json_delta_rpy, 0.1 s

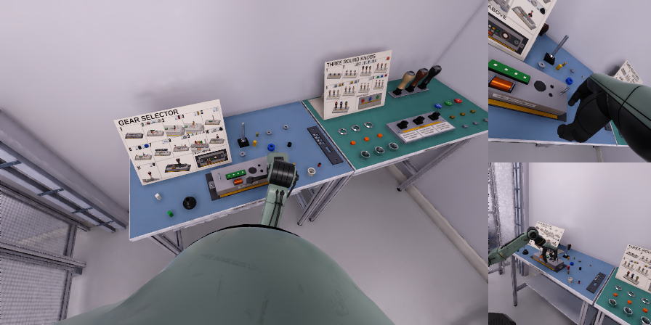R 551 -68 946, 7 -13 -99, 100 6 6, 32, tips 19 21 149, 20 91 150, 8 52 89, -13 48 79. Base. Camera 102 8 1650, 58 6 -81, 11 -99 0

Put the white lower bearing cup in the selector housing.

{"arm": {"position": {"x": 7.9, "y": -23.9, "z": -0.6}, "rotation": {"roll": 1.2, "pitch": 0.3, "yaw": -2.9}, "grip": 0.25, "thumb": {"thumb_x": 0.2, "thumb_y": 2.5, "thumb_z": 0.0}, "index": {"index_x": 0.2, "index_y": -2.6, "index_z": 0.0}}}
